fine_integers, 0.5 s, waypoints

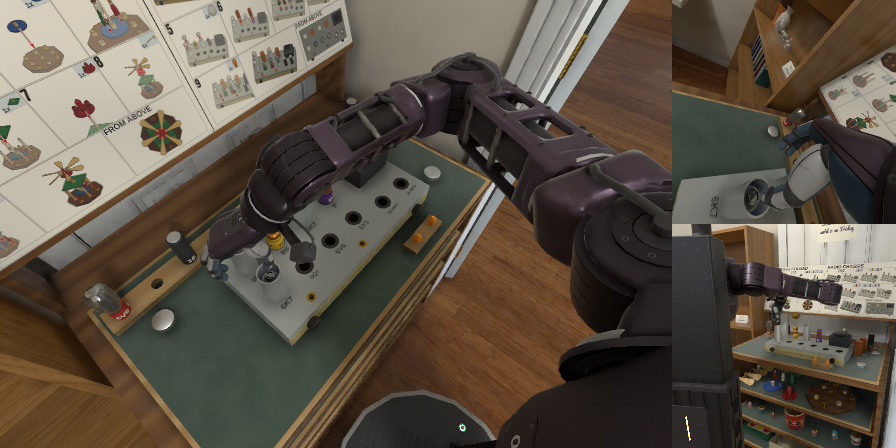R 451 -192 167, 0 -1 -100, 89 45 0, 50, tips 13 8 105, 20 70 105, 6 71 105, -8 34 55, -18 32 50. Base. Camera 255 -15 614, 17 -54 -83, -96 -29 -1
45131,-19217,16721,16444,26693,-62,4997,1259,789,10471,1985,7026,10522,554,7065,10545,-806,3375,5539,-1819,3242,4969,0,0,0

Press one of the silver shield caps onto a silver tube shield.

59631,-12217,6094,16441,26739,8,4978,1228,739,10474,1980,7004,10515,558,7059,10549,-811,3367,5493,-1804,3243,4977,-12,4,0
